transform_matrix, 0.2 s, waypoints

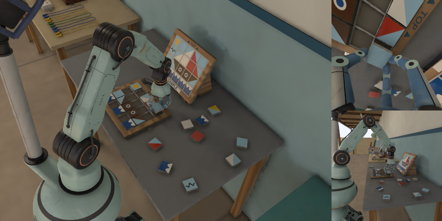R 460 12 58, 0 -1 -100, 94 -34 1, 37, tips 0 -53 147, 12 6 147, -12 6 147. Base. Camera -298 -577 1074, 54 40 -74, 60 -80 1
matrix: 0.338 0.941 0.004 0.460 0.941 -0.338 -0.010 0.012 -0.008 0.008 -1.000 0.058; gripper: 0.037; thumb: 0.000 -0.053 0.147; index: 0.012 0.006 0.147; middle: -0.012 0.006 0.147
base: 0.000 0.000 0.000

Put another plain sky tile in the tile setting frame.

matrix: 0.338 0.941 0.010 0.461 0.941 -0.338 -0.017 0.012 -0.013 0.015 -1.000 0.051; gripper: 0.022; thumb: 0.000 -0.046 0.146; index: 0.009 0.002 0.144; middle: -0.009 0.001 0.144
